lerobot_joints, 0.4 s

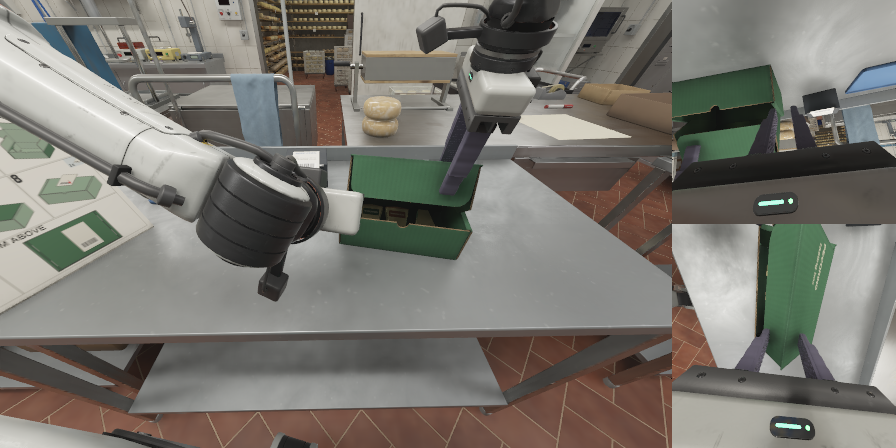R joints 127 20 -107 78 -66 87 -36, 534 -95 979, 22 0 -97, 97 1 22, 53. L joints 131 28 -114 137 57 -79 114, 476 98 930, 83 0 -55, 1 100 0, 26. Torso joints 194. Base. Head 13 41. Camera 151 18 1171, 73 16 -66, 22 -98 0
{"right_j1.pos": 127.3, "right_j2.pos": 19.9, "right_j3.pos": -106.8, "right_j4.pos": 78.2, "right_j5.pos": -65.9, "right_j6.pos": 87.3, "right_j7.pos": -36.0, "right_grip.pos": 42, "left_j1.pos": 131.3, "left_j2.pos": 28.5, "left_j3.pos": -114.5, "left_j4.pos": 137.2, "left_j5.pos": 57.3, "left_j6.pos": -79.3, "left_j7.pos": 114.4, "left_grip.pos": 20, "t1.pos": 193.9, "forward.pos": 0.0, "left.pos": 0.0, "turn_left.pos": 0.0, "pan.pos": 12.6, "tilt.pos": 41.3}

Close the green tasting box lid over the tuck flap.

{"right_j1.pos": 130.9, "right_j2.pos": 25.5, "right_j3.pos": -109.9, "right_j4.pos": 98.2, "right_j5.pos": -77.1, "right_j6.pos": 75.9, "right_j7.pos": -21.8, "right_grip.pos": 41, "left_j1.pos": 140.4, "left_j2.pos": 33.0, "left_j3.pos": -120.7, "left_j4.pos": 130.7, "left_j5.pos": 58.5, "left_j6.pos": -73.7, "left_j7.pos": 83.3, "left_grip.pos": 20, "t1.pos": 193.5, "forward.pos": 0.0, "left.pos": 0.1, "turn_left.pos": 0.0, "pan.pos": 12.5, "tilt.pos": 41.3}
